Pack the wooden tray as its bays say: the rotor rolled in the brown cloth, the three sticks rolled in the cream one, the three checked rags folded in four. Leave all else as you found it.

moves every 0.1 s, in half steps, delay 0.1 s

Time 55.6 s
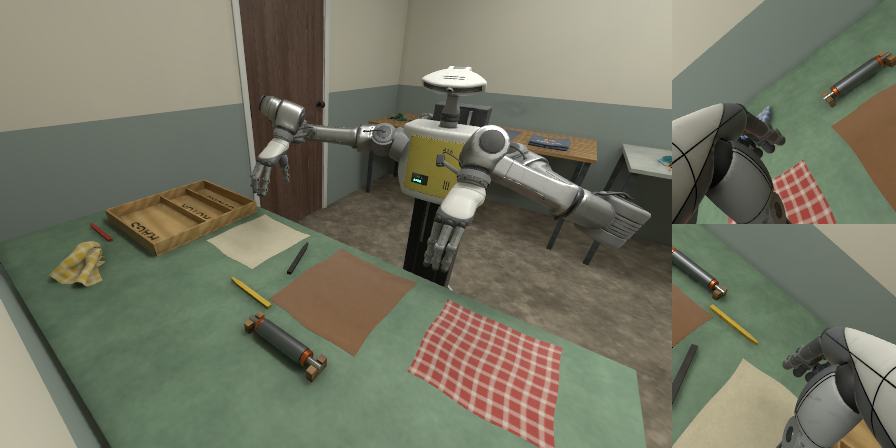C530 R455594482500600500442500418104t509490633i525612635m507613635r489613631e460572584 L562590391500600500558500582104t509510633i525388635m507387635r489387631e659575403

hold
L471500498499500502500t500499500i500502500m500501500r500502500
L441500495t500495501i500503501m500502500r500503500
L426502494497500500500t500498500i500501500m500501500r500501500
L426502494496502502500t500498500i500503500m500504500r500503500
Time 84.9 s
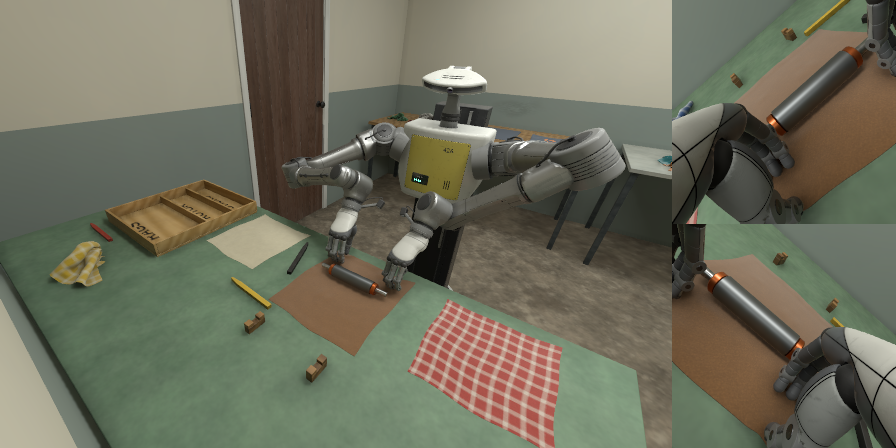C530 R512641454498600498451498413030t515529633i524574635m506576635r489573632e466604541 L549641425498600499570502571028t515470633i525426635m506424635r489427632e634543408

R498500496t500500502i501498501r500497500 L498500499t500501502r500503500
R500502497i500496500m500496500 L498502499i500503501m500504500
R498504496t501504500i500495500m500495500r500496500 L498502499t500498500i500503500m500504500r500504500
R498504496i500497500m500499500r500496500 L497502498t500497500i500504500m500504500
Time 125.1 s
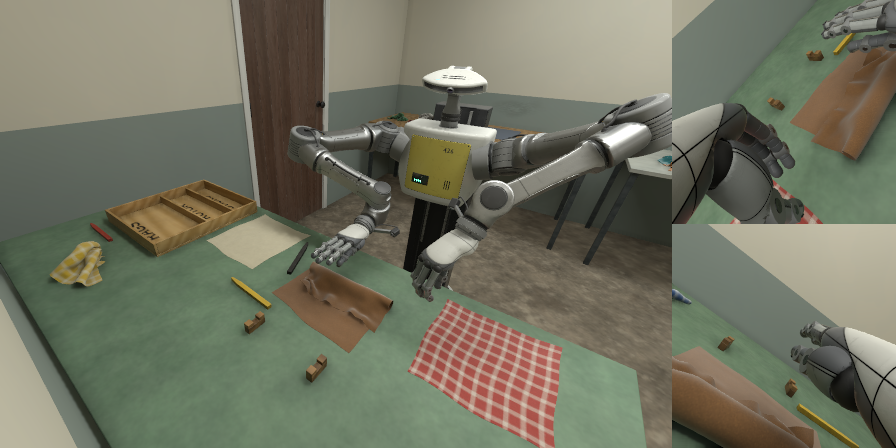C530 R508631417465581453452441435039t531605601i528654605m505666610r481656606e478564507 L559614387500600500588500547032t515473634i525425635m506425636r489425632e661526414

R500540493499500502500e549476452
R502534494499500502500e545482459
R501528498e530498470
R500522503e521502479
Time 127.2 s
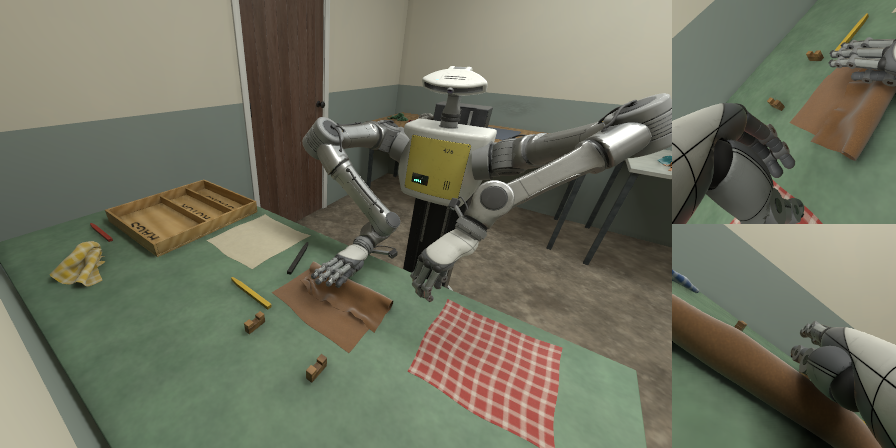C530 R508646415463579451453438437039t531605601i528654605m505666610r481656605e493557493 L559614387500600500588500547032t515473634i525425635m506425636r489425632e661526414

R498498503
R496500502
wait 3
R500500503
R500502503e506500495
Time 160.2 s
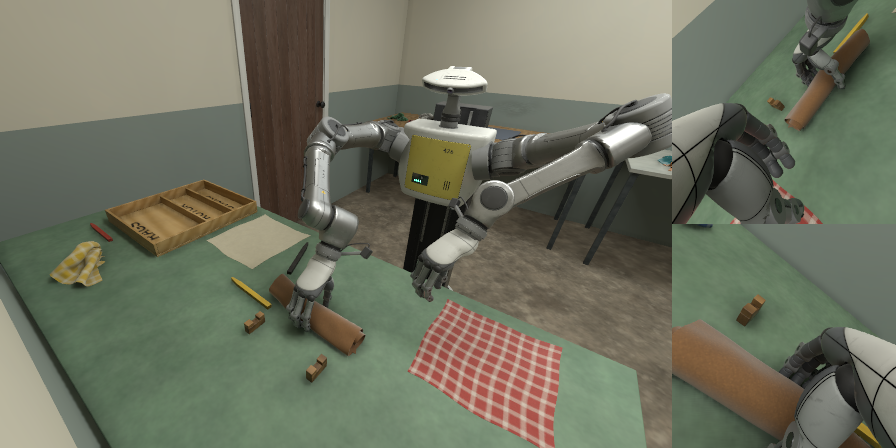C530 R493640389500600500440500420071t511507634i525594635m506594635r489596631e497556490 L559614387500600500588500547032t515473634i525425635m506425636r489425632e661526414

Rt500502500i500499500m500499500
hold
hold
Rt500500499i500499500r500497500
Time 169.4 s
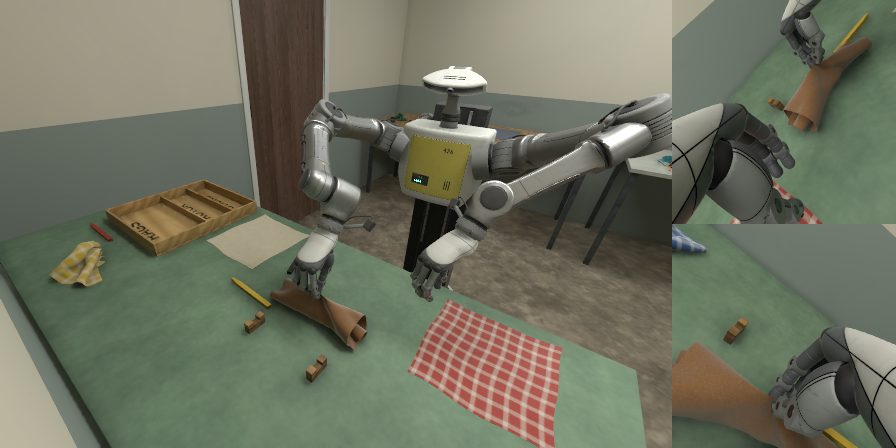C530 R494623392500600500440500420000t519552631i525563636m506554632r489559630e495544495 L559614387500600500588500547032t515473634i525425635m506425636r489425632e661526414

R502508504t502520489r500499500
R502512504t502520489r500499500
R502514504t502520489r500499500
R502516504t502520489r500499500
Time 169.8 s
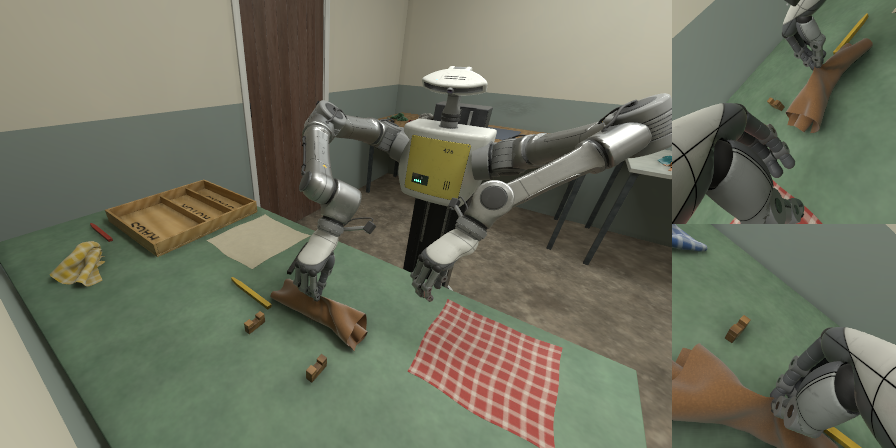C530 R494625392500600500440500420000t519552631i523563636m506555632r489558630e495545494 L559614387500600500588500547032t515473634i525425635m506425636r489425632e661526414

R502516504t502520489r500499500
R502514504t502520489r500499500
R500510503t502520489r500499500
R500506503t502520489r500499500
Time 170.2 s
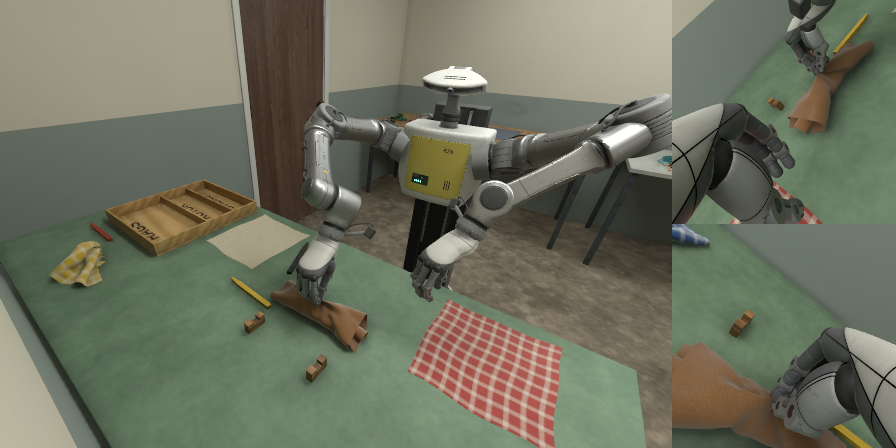C530 R495629392500600500440500420000t519552631i523563636m506554632r489557630e495547494 L559614387500600500588500547032t515473634i525425635m506425636r489425632e661526414

R499500504t502520489r500499500
Rt502520489r500499500
Rt502520489r500499500
R500498503t502520489r500499500
Rt502520489r500499500
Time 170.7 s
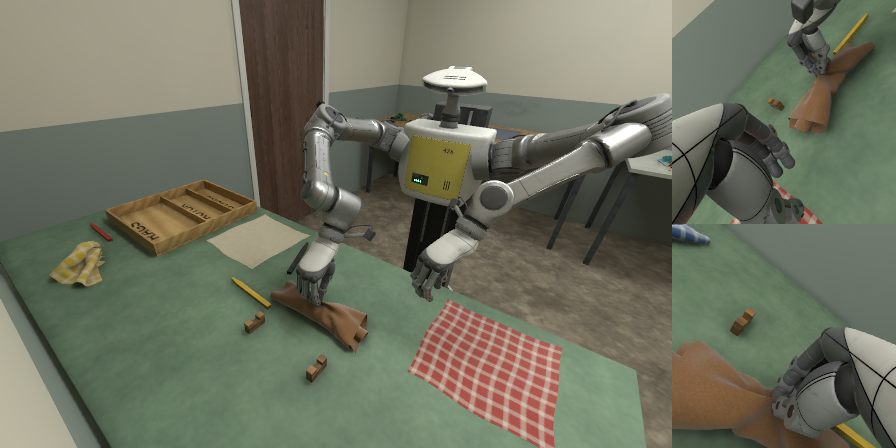C530 R495630392500600500440500420000t519552631i523563636m506554632r489555630e495547494 L559614387500600500588500547032t515473634i525425635m506425636r489425632e661526414

Rt501518491i499480492m500499500
Rt499504497i500491496m500506501r500507501
Rt496484503i500505499m500511502r500512501
Rt496477504i499512500m500517503r500517501
Rt495474503i499513500m500515502
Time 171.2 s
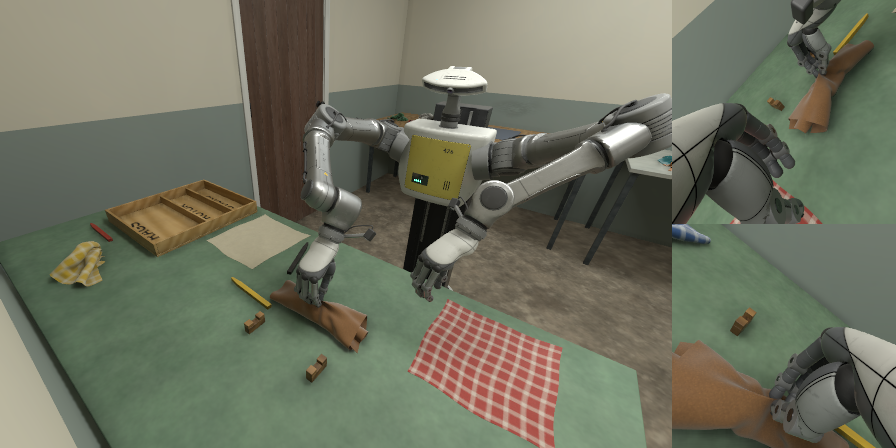C530 R495630392500600500440500420003t518544632i525565635m506563634r489564631e495548494 L559614387500600500588500547032t515473634i525425635m506425636r489425632e661526414

Rt498486501i500508500r500509500
Rt499495500i500502500r500504500
hold
Rt500501500
hold
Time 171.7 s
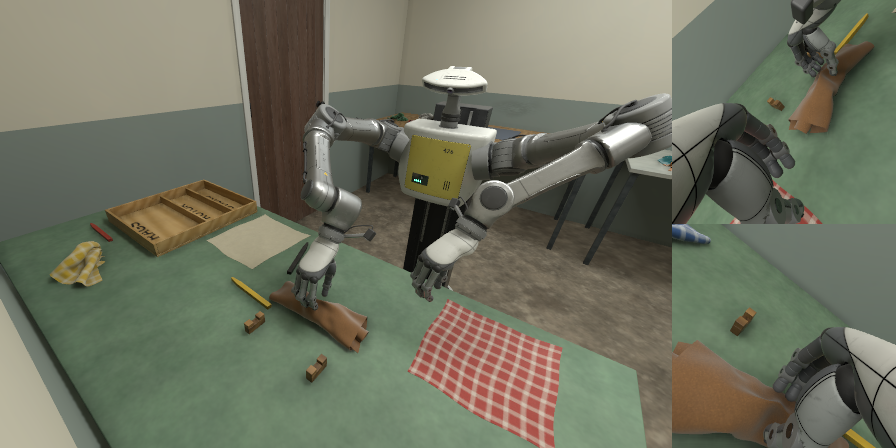C530 R495630392500600500440500420033t515526634i525575636m506575635r489575631e495548494 L559614387500600500588500547032t515473634i525425635m506425636r489425632e661526414

hold
R499492504t500499500i500501500m500501501r500501500
R499484504
R498478506i500501500m500502500r500502500
R497474508r500501500
R494472511t500498500i500502500m500502500r500502500
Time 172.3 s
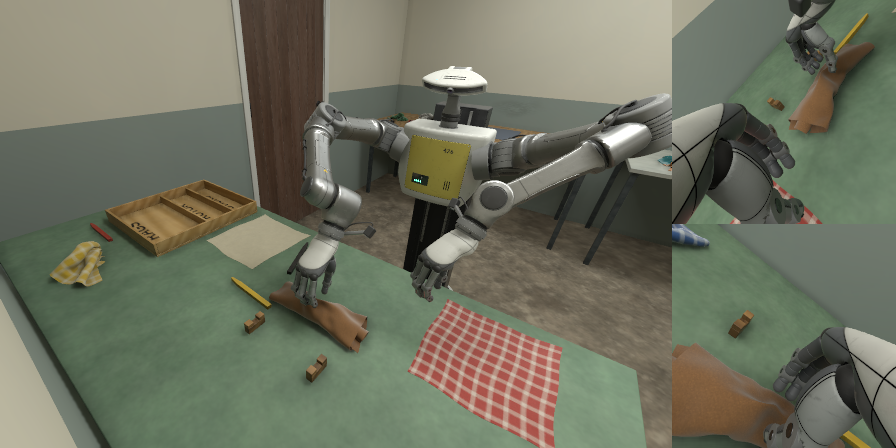C530 R494627392500600500440500420034t514525634i525576636m506576636r489577631e495546494 L559614387500600500588500547032t515473634i525425635m506425636r489425632e661526414

R493470515t500499500i500501500m500501500r500501500
R484464531t499496500i500504500m500503500r500503500
R477460543
R483474535r500502500
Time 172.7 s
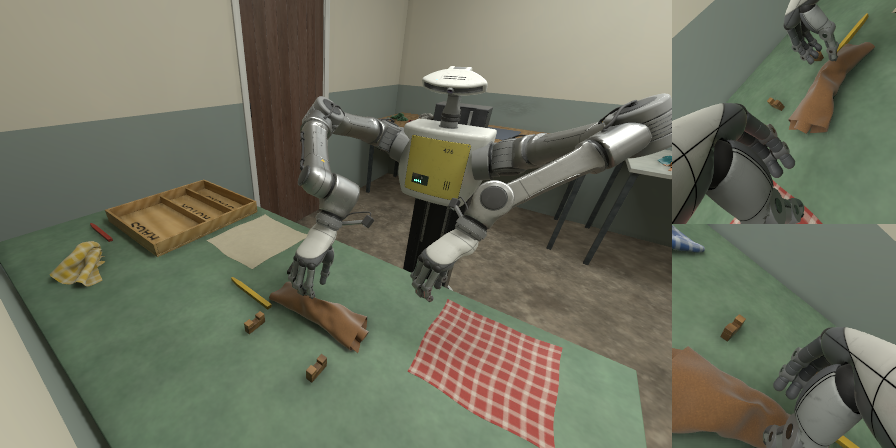C530 R492621396500600500440500420038t514524634i525578636m506578635r488579631e493542498 L559614387500600500588500547032t515473634i525425635m506425636r489425632e661526414

R493490515
hold
hold
hold
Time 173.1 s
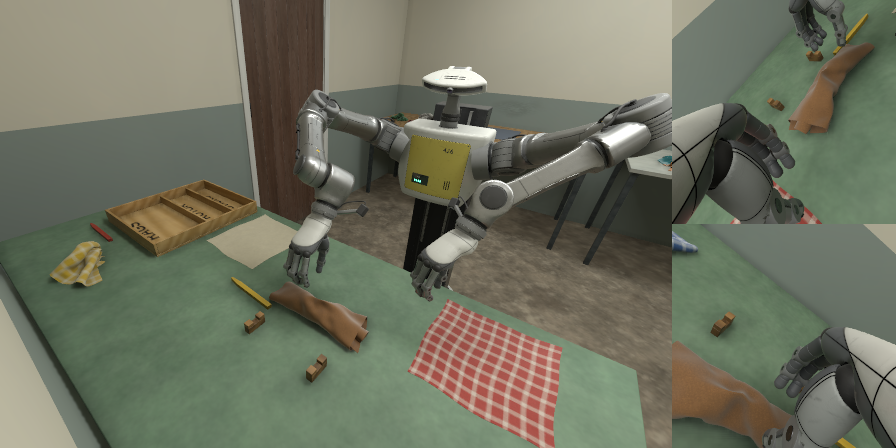C530 R490618400500600500440500420043t514521634i525581636m506580635r488581631e490539502 L559614387500600500588500547032t515473634i525425635m506425636r489425632e661526414

hold
R495498506500498500500t500499500i500501500m500502500r500502500 L486498502500496500500t500503500i500497500m500497500r500497500
R490500510m500501500r500501500 L474498498500492500500t500501500i500499500m500499500r500499500
R486502512500498500500t500497500i500502500m500503500r500503500 L468500498500492500500t499504500i500496500m500496500r500496500e458502495
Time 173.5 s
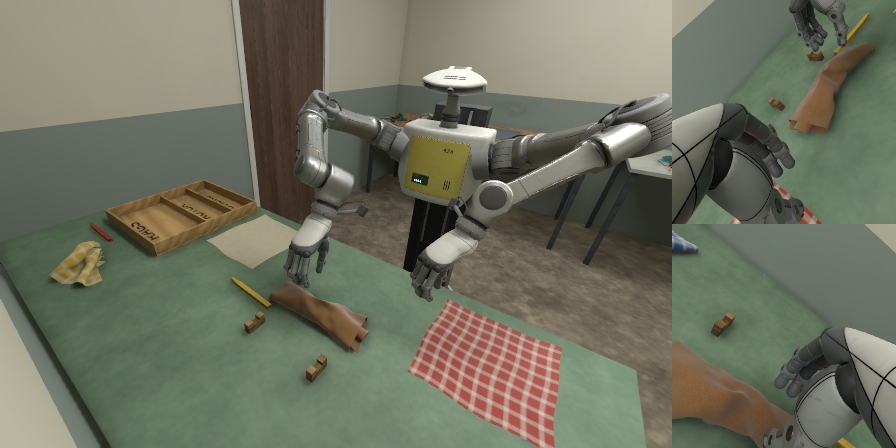C530 R490618400500600500440500420043t514521634i525581636m506580635r488581631e490539502 L558614387500600500588500548033t515474634i525424635m506425636r488424632e660526414

R486502512500498500500t500499500i500501500m500501500r500501500 L467500500499492502500t500501500i500499500m500499500r500499500e460502497
R487502510500496500500t500497500i500503500m500503500r500503500 L467500500499492502500t499504500i500496500m500496500r500496500e461506495
R490502510t500499500i500501500m500501500r500501500 L470500497500492500500t500501500i499500500m500499500r500499500
R490504510500498500500t499497500i500503500m500503500r500503500 L471502498500492500500t499504500i500497500m500496500r500496499
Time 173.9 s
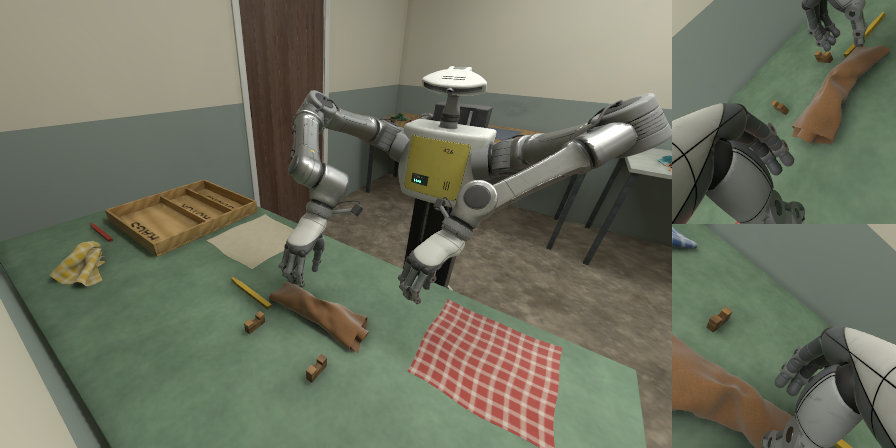C530 R487619401500600500442500419048t513519634i525583636m506583635r488583631e487540504 L551615386500600500585500553039t514477634i525421635m506422636r488421632e653526413

R488504509500498500500t500499500i500501500m500501500r500501500e496506502 L470504500499492502500t500501500i500499500m500499500r500499499
R488502509t499497500i500503500m500503500r500503500 L470504500499492502500t499504500i500496500m500496500r500496500
R491502508500498500500t500499500i500501500m500501500r500501500 L471504498498492499500t500501500i500499500m500500499r500499500
R493504510500498500500t499496500i500504500m500503500r500504500 L471504498498492499500t499504500i500497500m500497500r500496500
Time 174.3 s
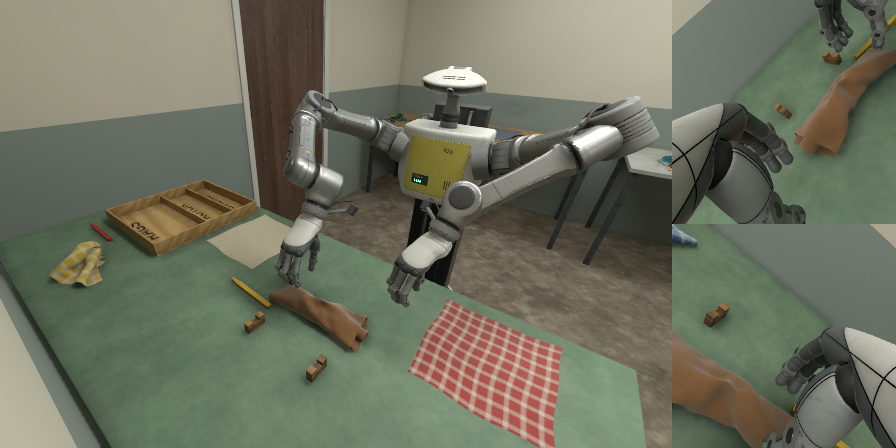C530 R484620403500600500443500418053t513517634i525585636m507586636r488586631e486539506 L545616385500600501581500558045t514480634i525418635m507418636r488418631e647528412

R491504508498496499500t500499500i500501500m500501500r500501500 L470504500500492500500t500501500i500499500m500499500r500499500
R491504508t499496500i500504500m500504500r500503500 L471504498499492502500t499504500i500496500m500496500r500497500
R491504508500498500500t500499500i500501500m500501500r500501500 L473506499499492502500t500501500i500499500m500499500r501500500
R494504508t499496500i500503500m500504500r500504500 L474506498499492502500t499504500i500497500m500496500r500496500
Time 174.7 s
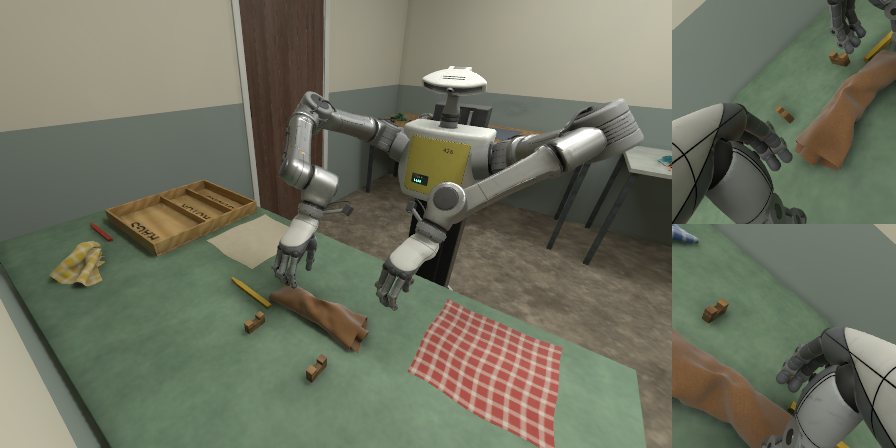C530 R482621404500600500445500417058t512514634i525588636m507588636r488589631e484541507 L538617384500600500578500563051t513483634i525416635m507416635r488415631e639529412

R495504506500498500500t500498500m500502500r500502500 L473504499500494500500t500501500i500499500m500499500r500499500
R494504508t499496500i500504500m500503500r500503500 L471504498500494500500t499504500i500496500m500496500r500496500
R492504507500498500500i500502500 L473508499t500501500i500499500m500499500r500499500
R494506505t500497500i500503500m500503500r500503500 L473510499499496502500t499504500i500496500m500496500r500496500
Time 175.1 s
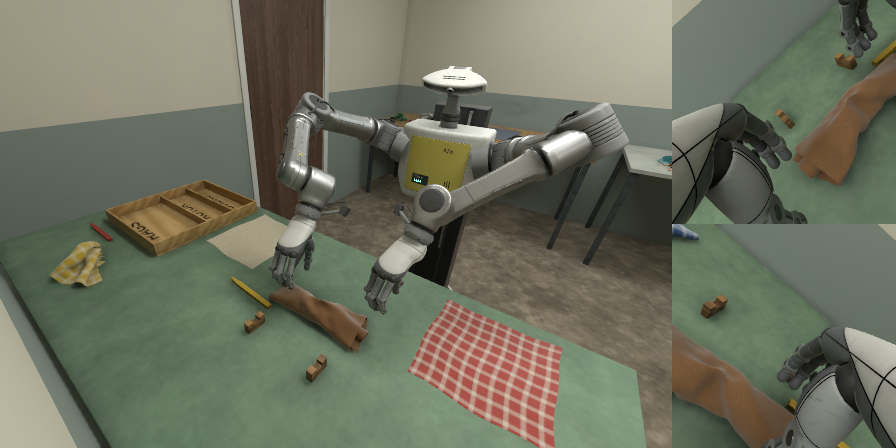C530 R481622405500600500446500416065t512510634i525592636m507592635r488592631e483541508 L532619383500600501574499567057t513486634i525413635m507413635r489412631e633531412

R495506506500498500500m500503500r500503500 L474510498499496502500t500501500i500499500m500499500r500499500
R495506506t500497500i500503500m500503500r500503500 L476512499500496500500t499504499i500496500m500496500r500496500e459514504
R495506506i500503500m500503500r500503500 L476512499498494499500t500502499i500498500m500498500r500498500e460512507
R495506506t500497500 L473512499t499505500i500495500m500495500r500495500e461516505
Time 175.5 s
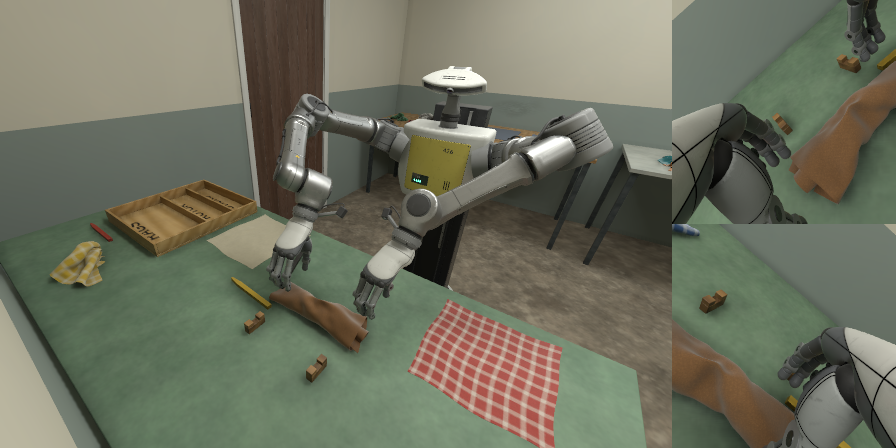C530 R479624406500600500447500415071t511507634i525595636m507595635r488596631e482543509 L526622382500600501573499569063t512489634i525410635m507410635r489409631e626534413

R495508506500498500500t500497500i500503500m500503500r500503500 L474514498499496502500t500501500i500499500m500499500r500499500
R496508505 L476514499499496502500t499504500i500496500m500496500r500496500
R496508505t500497500i499503500m500503500r501503500 L476516499500496500500t500501500i500498500m500498500r500498500
R496508505499498502500 L476516499500496500500t499505500i500495500m500495500r500495500
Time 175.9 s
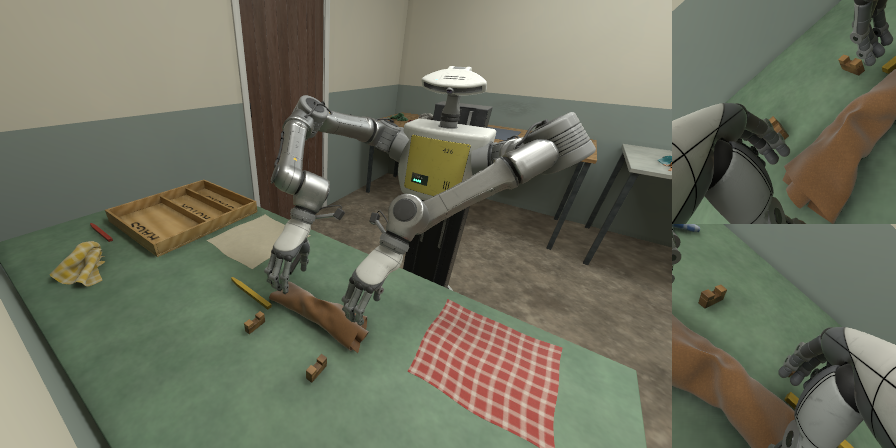C530 R478626407500600500448500415078t511504634i525598636m507598635r488599631e481544510 L520625382500600500570500571070t512492634i525406636m507406635r489405631e620537413

R498508506r500501500 L477516500499496502500t499507500i500493500m500493500r500493500
R499504504 L487508500499496502500t498509500i500491500m500491500r500491500
Lt498510500i500490500m500490500r500490500
Lt499510499i500494500m500490500r500490500
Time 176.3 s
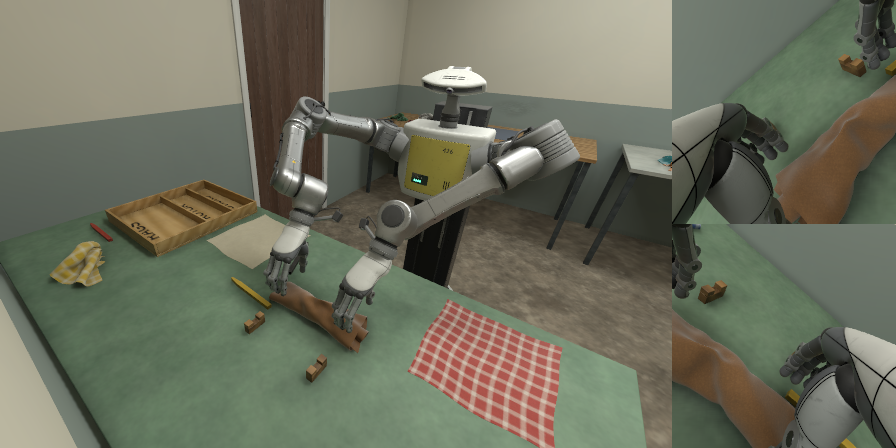C530 R477628407500600500449500414082t511502634i524600636m507600635r489601631e480545510 L516628381500600500568500573087t510500634i525397636m507397635r489397631e614540414

Li500496500
Li500496499
hold
R503500500 Li500499500
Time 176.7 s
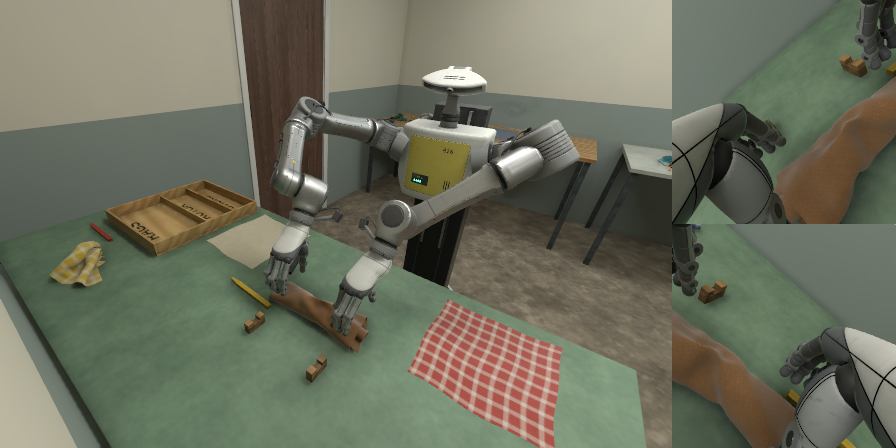C530 R477628407500600500449500414082t511502634i524600636m507600635r488601631e480545510 L516628381500600500568500573104t509510633i525388635m507388636r489387631e615540414

hold
R504498501
hold
hold
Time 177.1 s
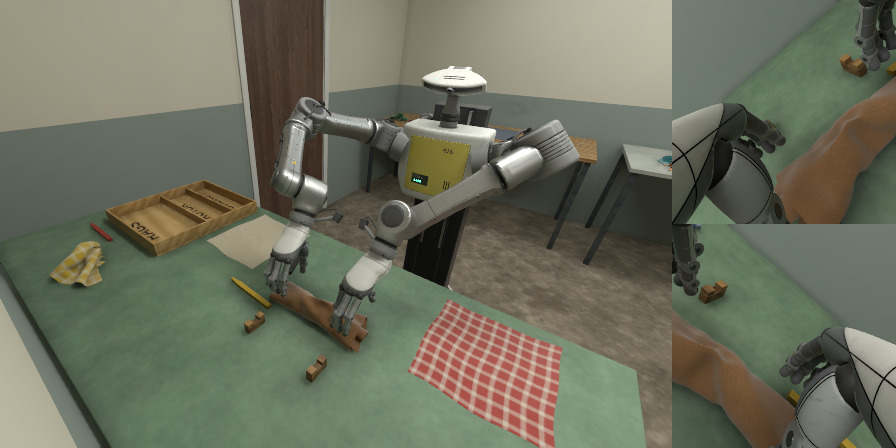C530 R477628407500600500449500414082t511502634i524600636m507600635r488601631e481545510 L516628381500600500568500573104t509510633i525388635m507388636r489387631e615540414

hold
R502510501 L500510503
R502524501 L500524503
R502528501 L500528503
R502526501 L500524503
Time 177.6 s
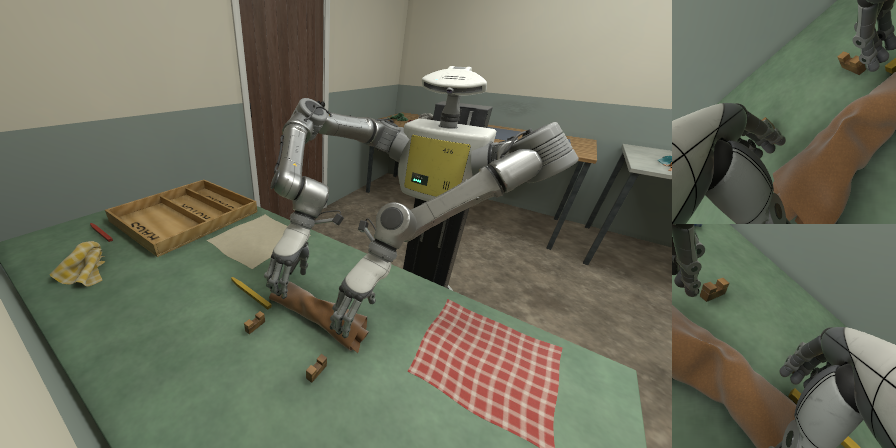C530 R477631407499600500449500414082t511502634i524600636m507600635r488601631e481546509 L516631381500600500568500573104t509510633i525388635m507388636r489387631e614542414

R502522504 L500522503
R502520504 L500520503e487518500
R503516502 L500516503e486514502
R503514502 L502516501
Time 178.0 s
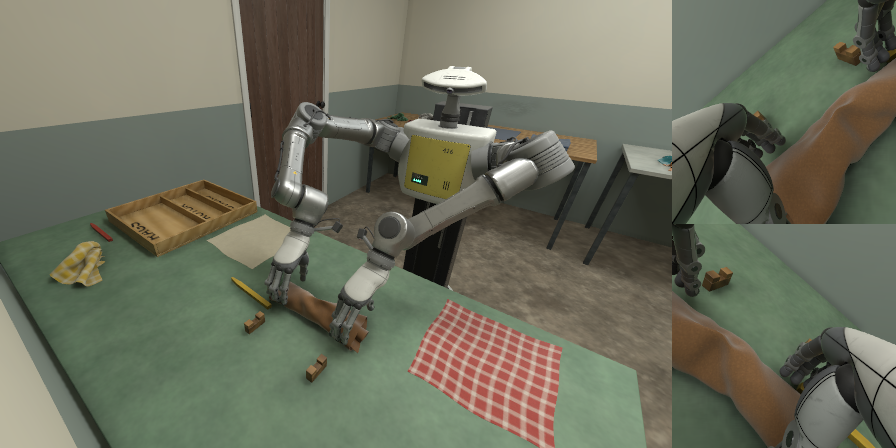C530 R477636407500600500449500414082t511502634i524600636m507600635r488601631e481549508 L515636381500600500568500573104t509510633i525388635m507388636r489387631e613546413

R502512501 L504514501
R502512501 L503512502
R503510502 L502510501
R503508502 L502508501
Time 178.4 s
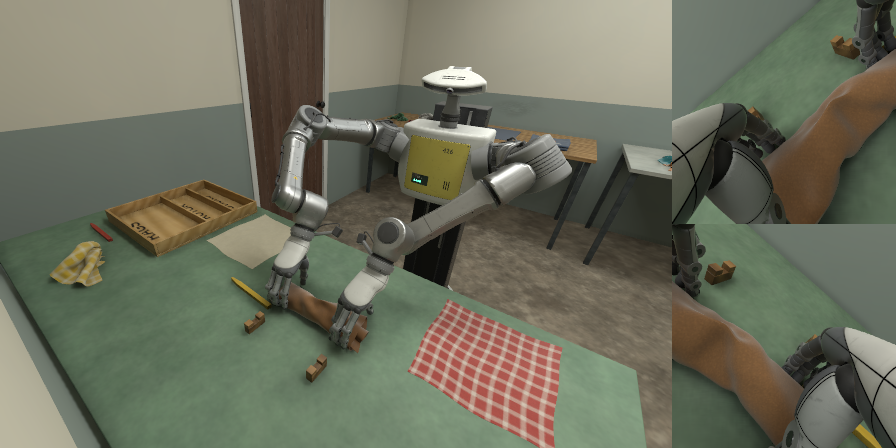C530 R477639407500600500449500414082t511502634i524600636m507600635r488601631e481551507 L515639381500600500568500573104t509510633i525388635m507388636r489387631e612548413

hold
hold
hold
Ri500498500m500498500r500498500 L502498501t500498501i500502501r500502500
R500498500t500502500i500497500m500496500r500496500 L500498500t500492502i500505501m500501500r500506500
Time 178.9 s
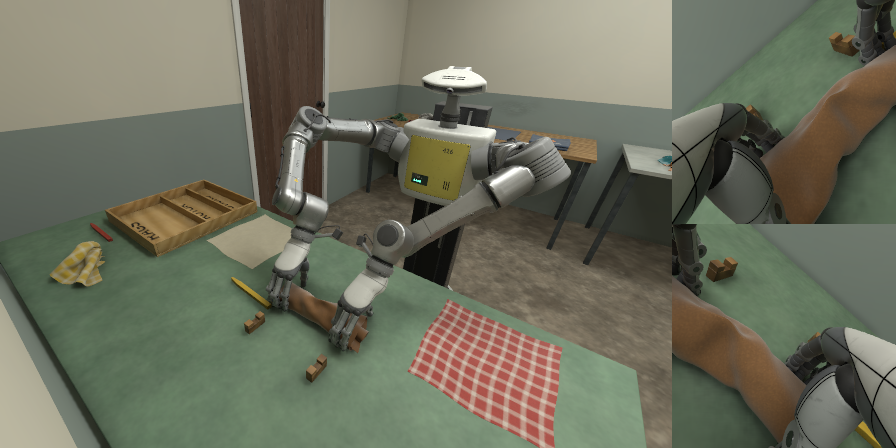C530 R477641407500600500449500414082t511502634i524600636m507600635r488601631e481551507 L515641381500600500568500573104t509510633i525388635m507388636r489387631e612549412

L498500499t500498501i500502501r500501500
Ri500497500m500496500r500496500 Lt500498500i500501500m500504500r500502500
R500498500t500502500i500497500 L501498498m500505500r500504500
Ri501497500m500496500r500497500 L501498498t501497500i500500499
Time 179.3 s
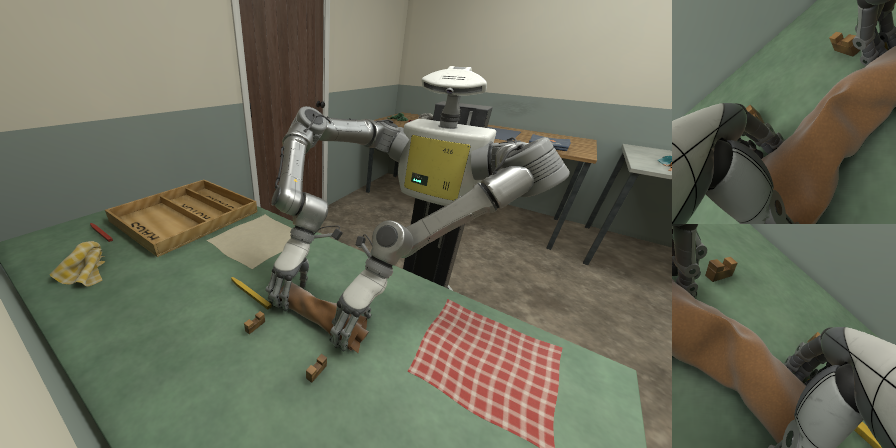C530 R477641407500600500449500414077t511503634i524597636m507596635r489596631e481552507 L515641381500600500568500573098t509506634i525394637m507389635r489390631e612549413

Ri501497500r500497500 L498498499t501496500i500502498m500505500r500505500
R502498501t501503500i500497500m500496500r500496500 L498498499i500503498m500505500r500505500
R500498500t501506500i500496500 L498498499t501497500i500494498m500505500r500505500
Rt501508500i500496500m500496500r500497500 Lt501497500i500489499m500505500r500505500
